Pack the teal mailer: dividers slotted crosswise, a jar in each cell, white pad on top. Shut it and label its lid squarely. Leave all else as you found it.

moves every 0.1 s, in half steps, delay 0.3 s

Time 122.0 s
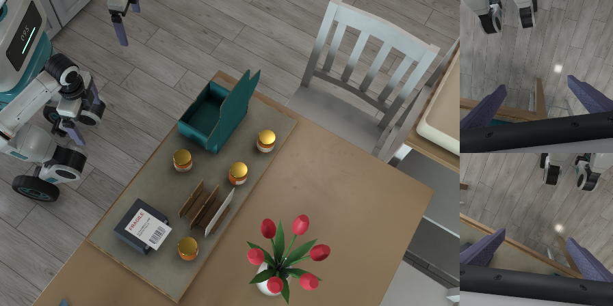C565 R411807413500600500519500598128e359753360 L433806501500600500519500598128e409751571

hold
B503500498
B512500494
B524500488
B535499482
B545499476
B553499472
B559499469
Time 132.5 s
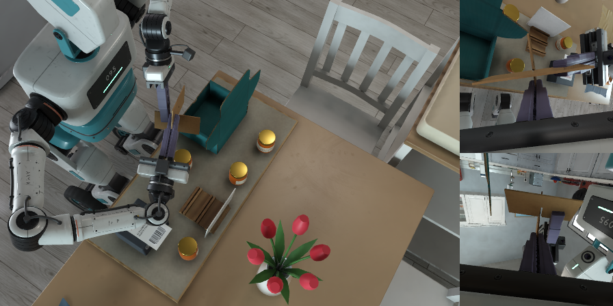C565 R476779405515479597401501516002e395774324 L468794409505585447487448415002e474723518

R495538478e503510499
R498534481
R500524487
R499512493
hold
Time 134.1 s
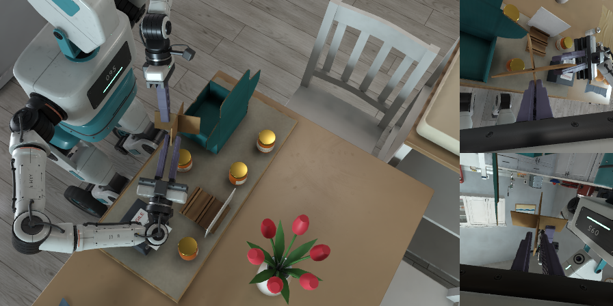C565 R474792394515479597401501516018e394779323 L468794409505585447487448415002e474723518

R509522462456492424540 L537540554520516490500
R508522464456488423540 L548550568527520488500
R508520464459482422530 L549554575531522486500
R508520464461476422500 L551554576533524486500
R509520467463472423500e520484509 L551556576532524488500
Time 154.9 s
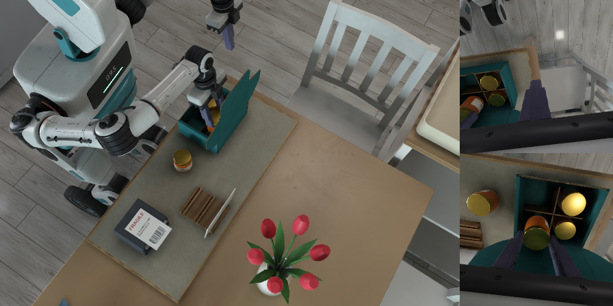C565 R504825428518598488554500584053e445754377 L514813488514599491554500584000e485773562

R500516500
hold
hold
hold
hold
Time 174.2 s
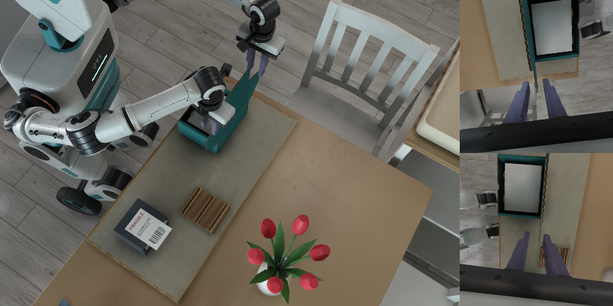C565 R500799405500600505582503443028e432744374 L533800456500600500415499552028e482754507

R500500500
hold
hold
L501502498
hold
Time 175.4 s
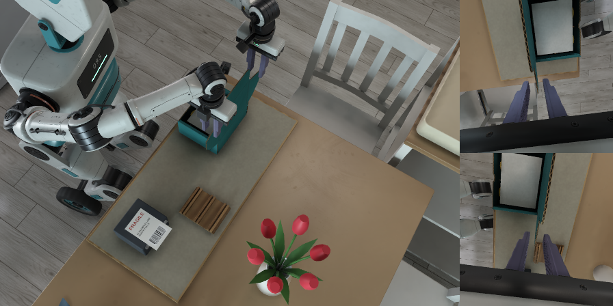C565 R501803405500600500584500445028e432744375 L533803456500600500415500553028e483755509

L500508500500500500500
hold
hold
hold
R500500500500502500500 L498500499500496500500
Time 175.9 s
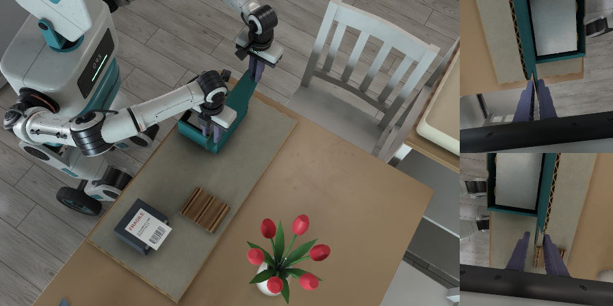C565 R501809405500600500584500445028e433746373 L534809456500600500416500554002e484757511

R496500505500518500500 L492500503500480500500
R490500508499536497500 L487500505498464499500
R488500512499546497500 L482500505498456499500
R487500514499550497500 L480500504498452499500
R488500516499550497500 L479500503496450498500
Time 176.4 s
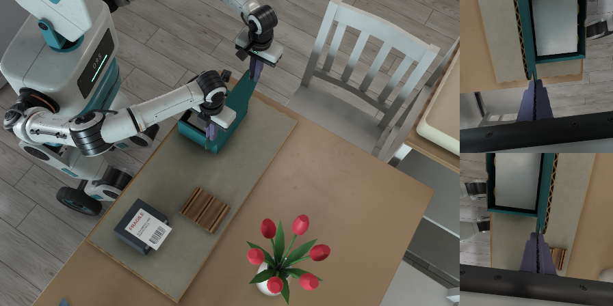C565 R500809405500600500581500441002e432745373 L533809457500600500412500548002e484757512

R489500519500552496500e486476511 L479500503496450498500e491484529
R489502519500552496500e484474515 L478502501495450497500e490482526
R491502520499550493500 L476502500495450497500
R490502522500550491500 L476502500493450497500
R492504523500550491500 L477504498491450496500
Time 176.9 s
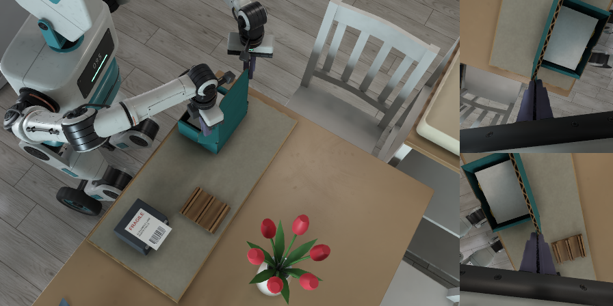C565 R497809409503600498546497411002e429740374 L528809458503600498400503505002e483754520

R492504523499550488500 L475504497491450496500
R494504523499548488500 L476504495489450495500
R496506522500548487500 L478506494487452494500
R496506522500548485500 L478506494487452494500
R496506522501548483500e479472536 L479506493485452495500
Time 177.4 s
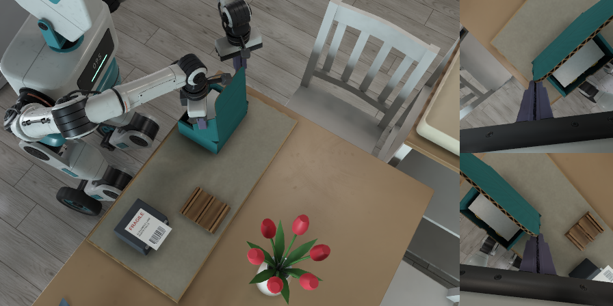C565 R494810415509599494500494400002e425734378 L522810458509599494409506458002e480751528

R497508521502546481500 L479508493483454494500e483486527
R495510520498538479500e480476533 L480510495482462492500
R493512519495530478500e484482526 L481512498482470487500
R489516515491518476500e482484525 L483516503482482483500
R485518513488506474500e479484526 L483518508483492479500
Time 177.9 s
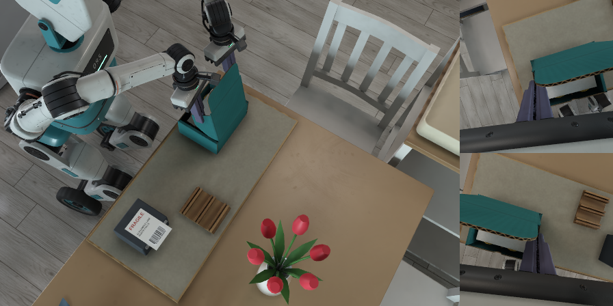C565 R492812421520597488455498411002e420727387 L515812457519597487438502422002e477748536

R483520512485502475500e483486532 L484520510484498477500
R484522510485500475500e487488538 L487522509485500475500
R485522509485500475500e492492541 L487522509487500476500
R487520509488500479500e498496539 L488518508488500479500
R490512507492500488500e500500524 L491510505493500490500
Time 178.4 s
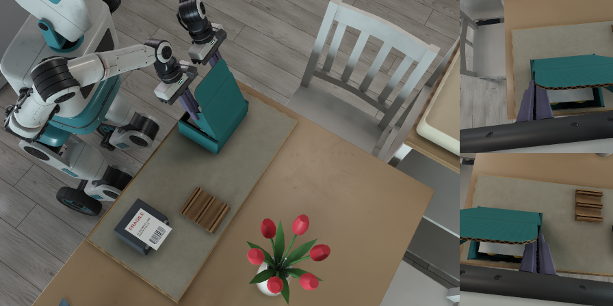C565 R489817425539589475443502418002e415722395 L510817458539588475451497413002e471748549

L496502500498500499500
L498500499
R499500502
R499500502501500498514
hold
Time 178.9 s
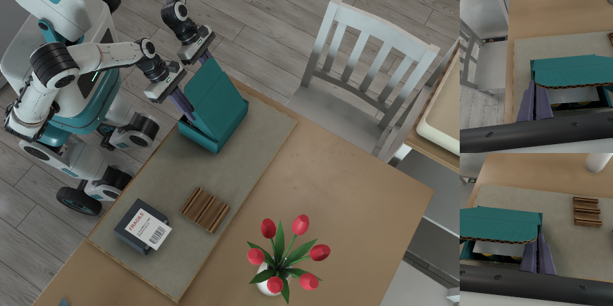C565 R486821426552579467443503418002e414721403 L508821460552578467450496413002e469751556

hold
hold
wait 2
R497496501
R481474509e495496478
R464452512502500501500e493496448
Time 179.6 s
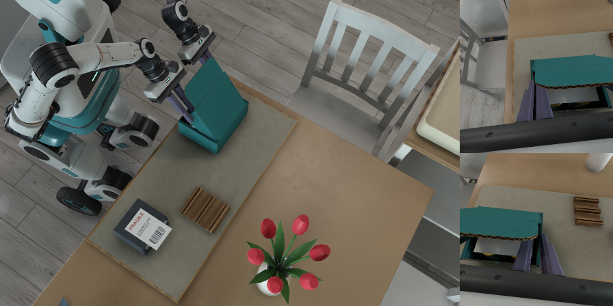C565 R486821426552579467444503418016e413721403 L508820460552579467450496413002e469751556

R451454482509498500500e478496410
R448470454520496500512e460504371
R468480463541492501500e455526340
R492484488560490503500e454554331
R503486499570494506500e458576344
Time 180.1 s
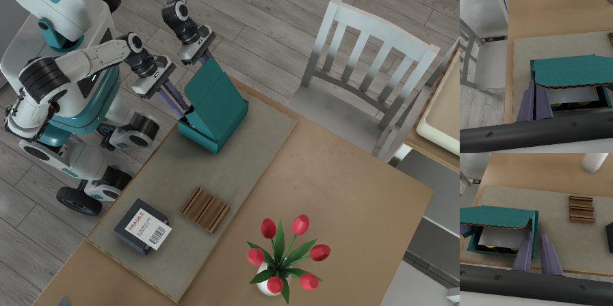C565 R478812425553580472445508417016e410720392 L508820460552579467450496413002e469751555

R505484504572500507500
R505484504573504509500
R505484504572506511500
R505484503569508512500
R505484504569508512500
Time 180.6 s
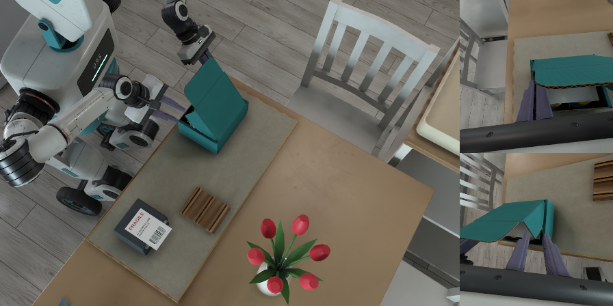C565 R476807422550581530446556437028e396741344 L508820460552579467450496413002e469751556

R505486504569510512500
R505484504570510510500
R505484504571506509500
R503484503572504507500e474596479
R503484503568500505500e485586489
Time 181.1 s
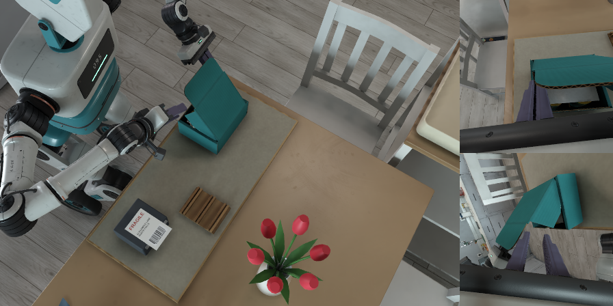C565 R477803423546555569436575483028e389763330 L508820460552579467450496413002e469751556

R505486504565496502500e497582497
R505488503561496497500e505582503
R504488502551496495500e510578507
R502492501531496495500e510552507
R500496500512498497500e505518503
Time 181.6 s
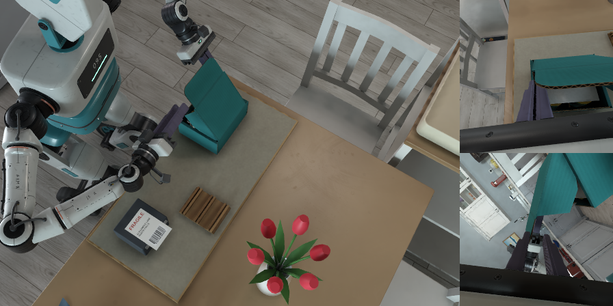C565 R479799424545505589432567531028e384788325 L508820460552579467450497413002e469751556

hold
hold
R510498520501500503500
R520494538503500503500
R522492543
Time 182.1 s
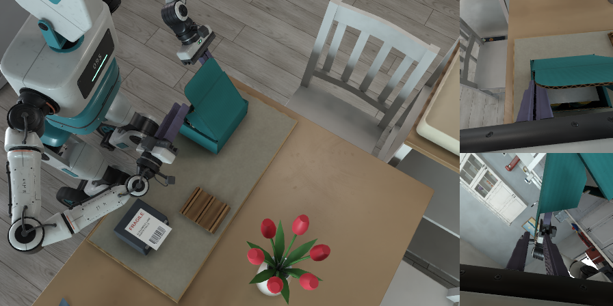C565 R479798424544486589434562542028e385799326 L508820460552579467450497413002e469751556

R518494537499502502472
R511496523
R503500508500500500500
hold
hold
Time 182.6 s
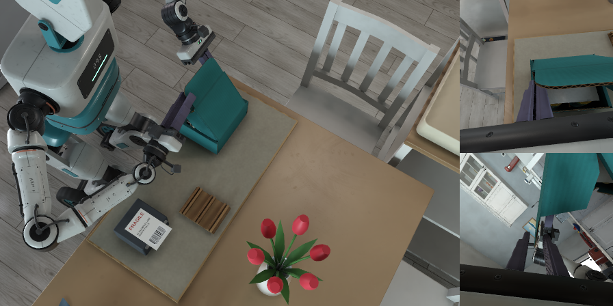C565 R484796433544486589433560543028e393800328 L508820460552579467450497413002e469751556

hold
L500500500500500500514
hold
hold
hold
L497496501
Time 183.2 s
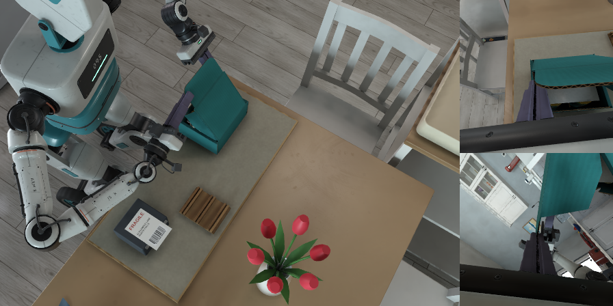C565 R484796434544486589433560543002e394801328 L508820460552579467450497413002e469751556

L484476510
L475456526
L494456552
R497502501499500497500 L509474570499502506484
R492508503490500484500 L487500556499508530500e470540556
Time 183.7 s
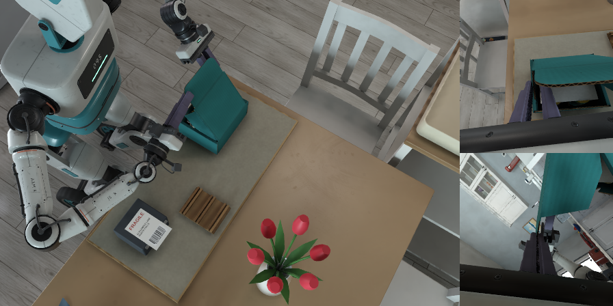C565 R484796434544486589433560543002e394801328 L506818461552579467450496413016e468751557

R488514508479498468500 L453518527498512552500e487524527
R485520509475498460500 L444518507497512554500e501514507
R484522510472500456500 L452514504497510545500
R485524509469500453500 L472508503499506526500
R488526508469500453500
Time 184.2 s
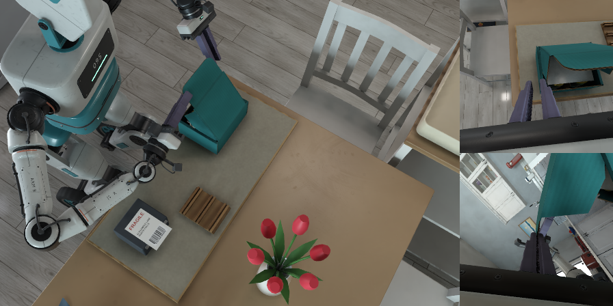C565 R482798435543488590441571538002e394801328 L501814474533587463448485416016e460759571

R489526506469500453500
R491528505469500453500
R494528504469500453500
R497528501469500453500
R497528501469500453500
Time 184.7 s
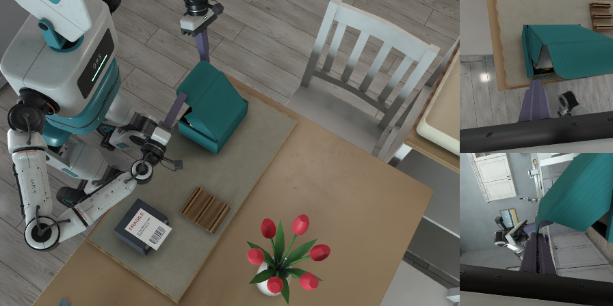C565 R478804437539495592479597514002e393803329 L494816474512591461448473419000e461760571

R498528499471500453500
R501528498470500455500
R503526497468500454500 L496500494
R504526495471500453500 L485504471
R506524496471500453500 L475508444
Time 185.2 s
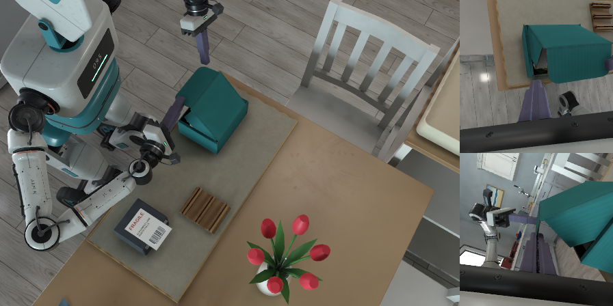C565 R477812438539504592524596486002e392806329 L494816474512591461448473419000e461760571

R507520494473500459500 L473510435
R507516494477500465500 L479510440
R503512497485500480500 L493514457e518478462
R501504498494500493510 L508516473
R500502500498500499508 L510510487
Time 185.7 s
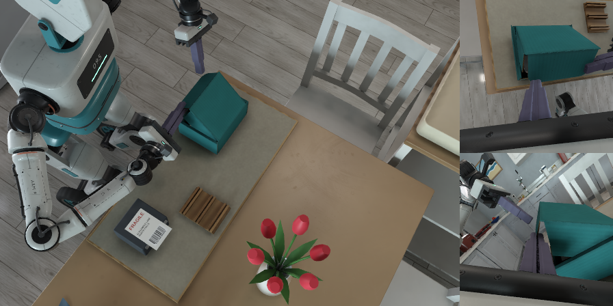C565 R479819437543512589562567461002e392808329 L489818463512592462448473419000e467754561

R500500500
hold
hold
hold
R498500495
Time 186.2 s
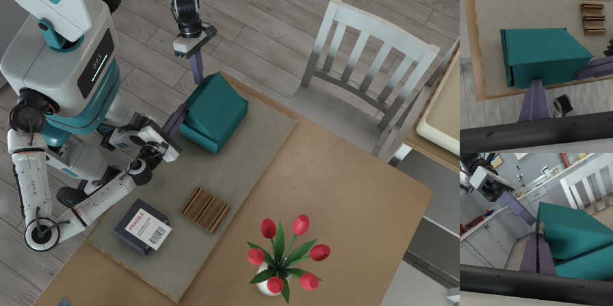C565 R479820436544513589567562458002e392808329 L490820458512592462448473419000e469752557

R486496469e469488490
R478490442
R506478430492502498500
R545468431481502498500
R573460448472502498500 L505506498
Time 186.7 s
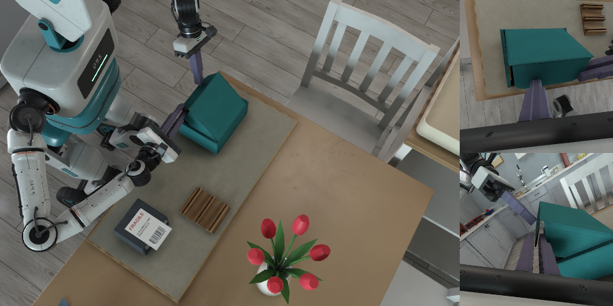C565 R478819434544514589566562458010e389806328 L490820458512592462448473419000e469752557

R584458466466502497500 L511508496
R586466500462502496500 L515510496
R582478533460502497500 L515510496
R559494554466500497500
R533506557477500498500
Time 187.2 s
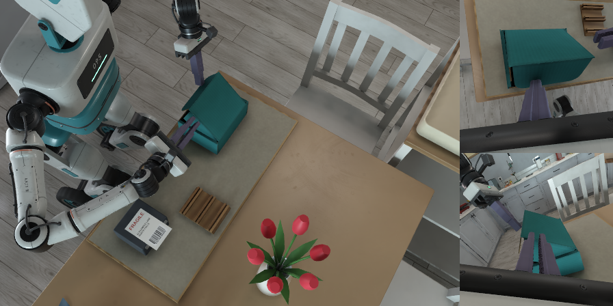C565 R490810418545530584567551446010e393795327 L490821457512591461448473419000e469752557

R512508536487502499500 L501500498
R503504512
hold
hold
R488510508e495496497 L503494497
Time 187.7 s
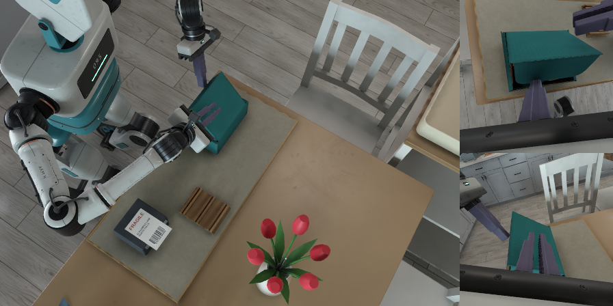C565 R504809429546550573568534434010e412782335 L492822457512592462448473419000e470753556

R476518513e491494496 L505488494
R476518513 L504494495
R482516509 L500506500
R487516509 L498514504
R484518510 L496518505
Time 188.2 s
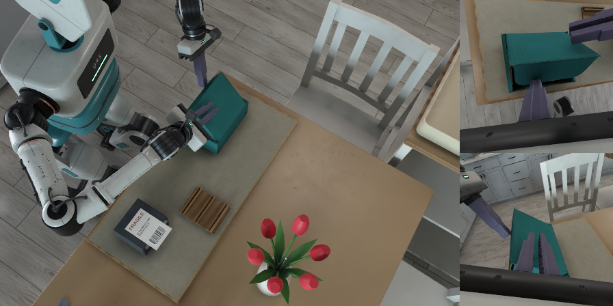C565 R500811431547550573567533434010e411781334 L493820456512592462448473419000e470752555

R484520510 L495522506
R487520509 L496522505
R484518510 L497520503
R483516512 L497522503
R483516514 L498522504
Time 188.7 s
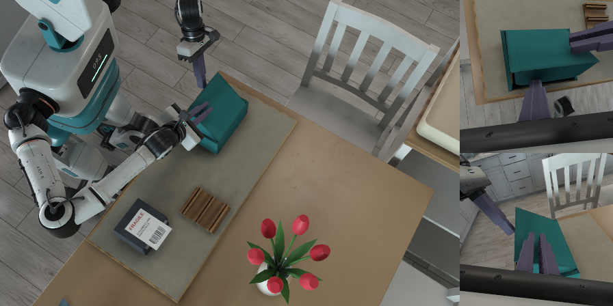C565 R497816433547550573567533434009e409782333 L492825457512592462448473419000e470754557

R483516514 L498520504
R483516514 L496510505
R486516511 L490500507
R486520511 L487496509
R486522511 L482494511
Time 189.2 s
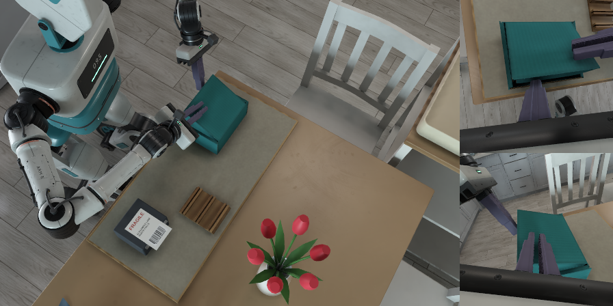C565 R493820436547550573567533434010e409782333 L491830458512592462448473419000e471756557

R483526514 L478494514
R483526512 L478494514e484494515
R489528510 L479494512
R492526507e505500503 L479494512
R493522506e504500502 L484494510
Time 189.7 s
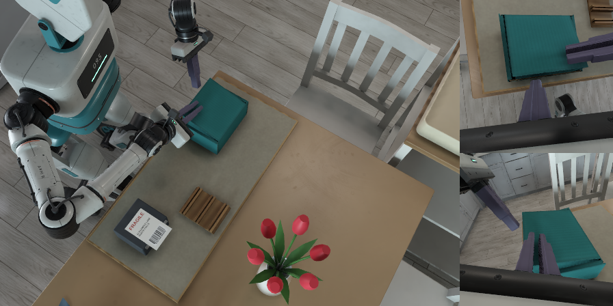C565 R489825440547550573567533434010e409781333 L486829461512591461448473419000e469756561

R497516503e504502502 L490496508
R499510502
R500502500
R498482490 L498502499
R498460479
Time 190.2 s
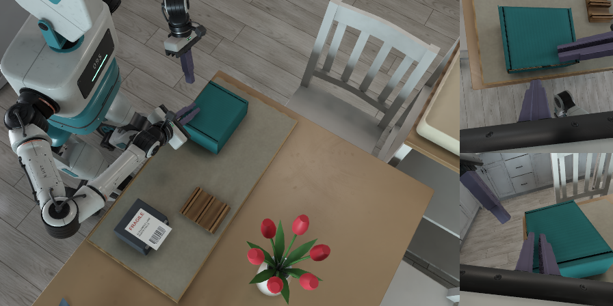C565 R487831441547550573568533434010e410782334 L482827464512591461448473419000e465756564

R498452475
R497458477
R500474487
hold
hold
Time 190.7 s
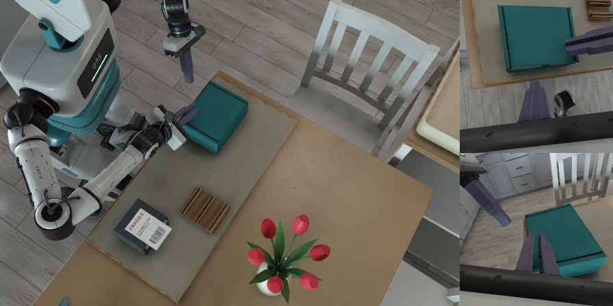C565 R486825437547550573567533434010e406781332 L481827464512591461448473419000e465756564

hold
hold
hold
R501500498
hold
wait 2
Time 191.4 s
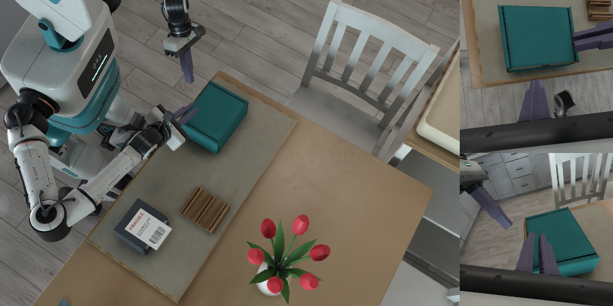C565 R486821436547550573567533434010e404781331 L482827464512591461448473419000e465756564

R491502467505502504500
R480502434510504507512
R472500412512508508500
R471500405513508510500
R472502399515508511500
R473504395515508511500
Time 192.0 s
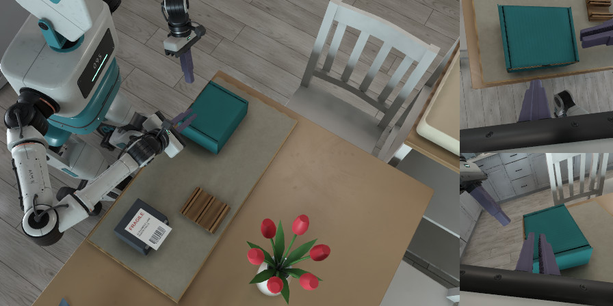C565 R484822428547548574565538434010e397785328 L482827464512591461448473419000e465756564

R475502396514508513500
R477502397516508514500
R480504396516510514500
R480506396516510514500
R482506397516508514500
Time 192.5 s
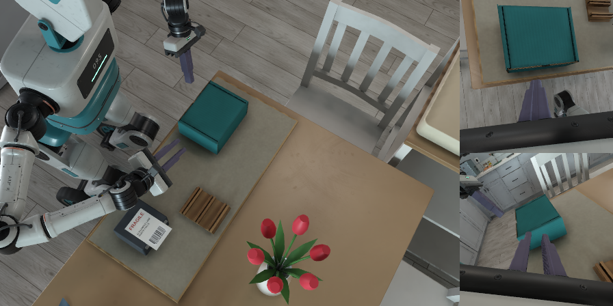C565 R476822400548543576555553435022e373790325 L481827464512591461448473419000e465756564

R484508396517508515500
R485510394517508515500
R486510397519510516500
R486510397520510518500e515500496
R486512397522508519500e530502496
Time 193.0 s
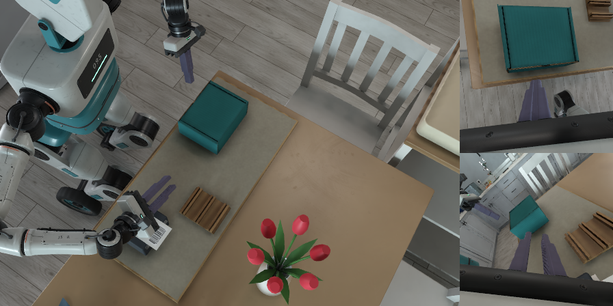C565 R471823371550537578542569441022e363791325 L482827464512591461448473419000e465756564

R486514397523510522500
R485520398524510524500
R481524408529510527500
R479528417533510528500
R473528439533510528500
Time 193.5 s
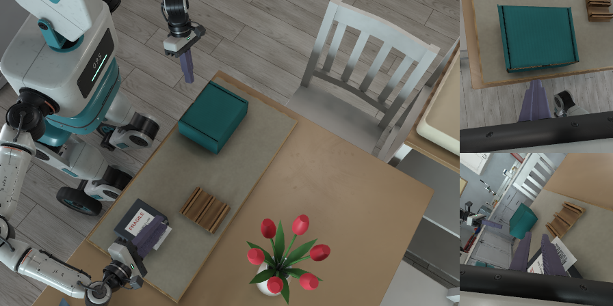C565 R466826342551529581524586454022e368792325 L482827464512591461448473419000e466756564

R468530463534508531500
R475524482525506522500
R489512495510502511500
hold
R502500501500500500500
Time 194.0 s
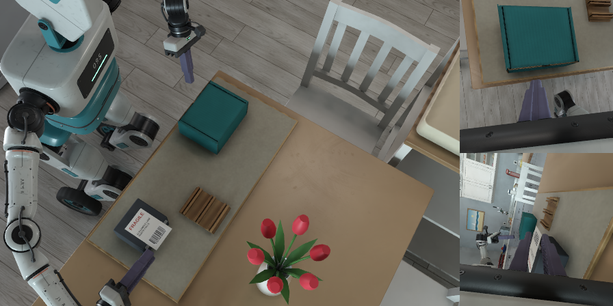C565 R459833322553517583496598482022e383800326 L481827464512591461448473419000e466756564

R502500501
hold
hold
R508502512
R520506533
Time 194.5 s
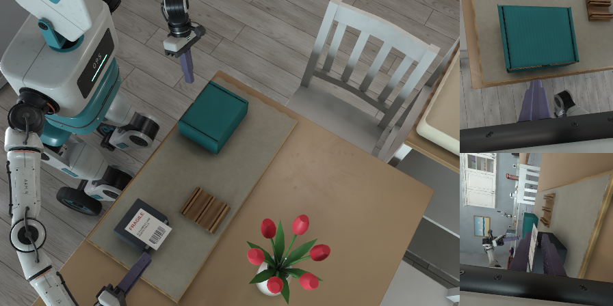C565 R457834322553515583492599487022e384801326 L482827464512591461448473419000e466756564

R527508546
R527508546
R520506533
hold
R501500503
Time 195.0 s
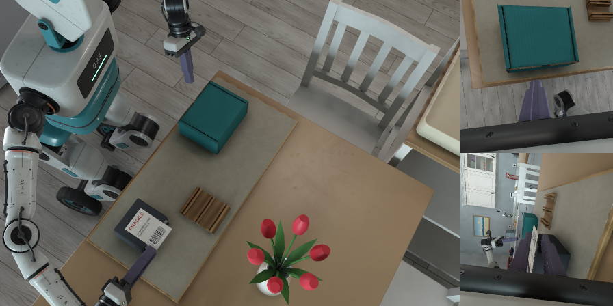C565 R461835328553515583492599487022e380800326 L481827464512591461448473419000e466756564

R500500500499500502478
hold
hold
hold
hold
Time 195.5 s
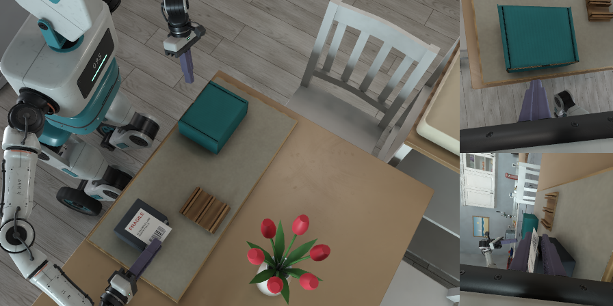C565 R464836332553516583491599487022e378799325 L482827464512591462448473419000e466756564

hold
hold
R498492499
R497478501
R495460502
R492452503
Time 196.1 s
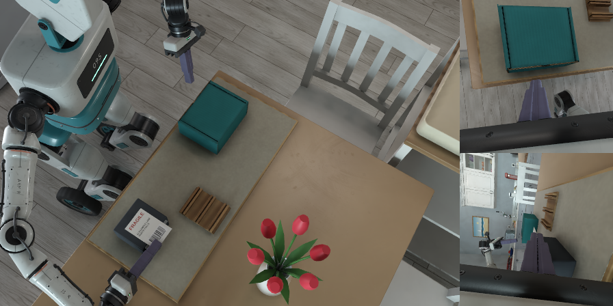C565 R464836332553516583491599487000e378799325 L481827464512591461448473419000e466756564

R492450503
R493452506
R494468504
R497486501501500498500
hold
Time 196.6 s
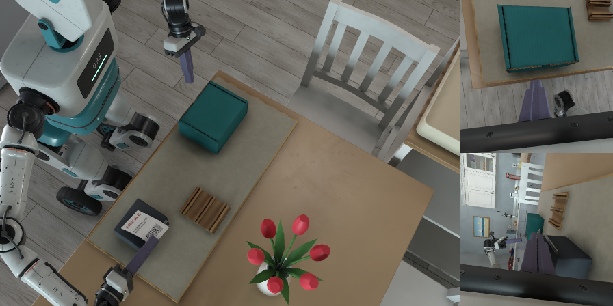C565 R462826333553516583491599486000e372795325 L482827464512591461448473419000e466756564

hold
R515500529 L513492482514502504500
R530500560 L525482461527504508500
R537502577e487490499 L533478443537504510500
R542500585503500499500e493492501 L536476437541504512500
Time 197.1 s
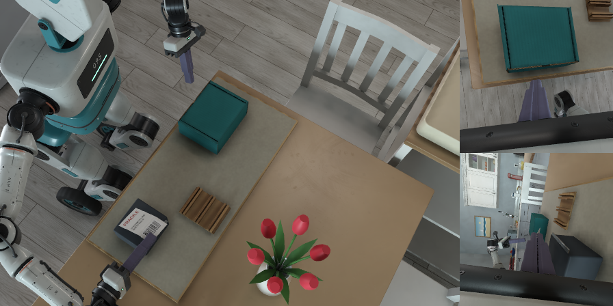C565 R461821333553516583492599487000e370794325 L482827464512591462448473419000e466756564

R544496591e503498499 L529476441537504510500
R545500593 L522482453528502506500
R545498593 L514490475514502502500
R545498593 L505496494504500502500
R545498593503500499500
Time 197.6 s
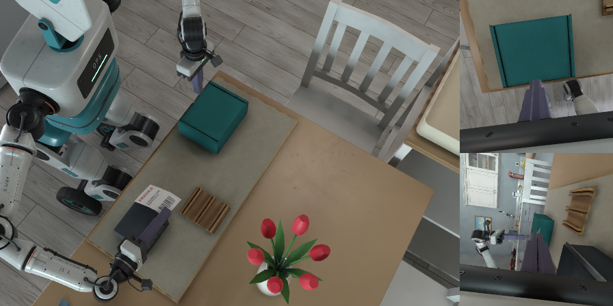C565 R472821354553514584492599488000e369793325 L490822450501600493447495416000e476743528

R544498591
R544498591 L503500499
R546498592501502498500e545504503
R546500592
R544498591
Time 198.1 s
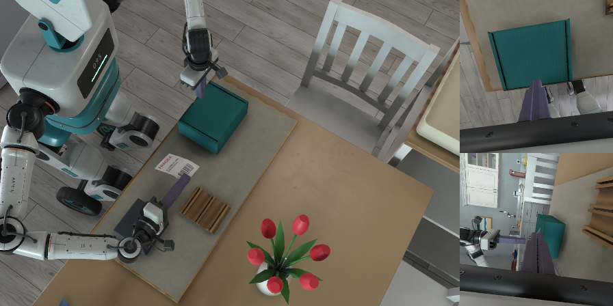C565 R484821380553513584493599489000e376795325 L491820447499600500446500416000e476743520

R544498591503500499500
R546498592
R546500592
R542500590
R537506577
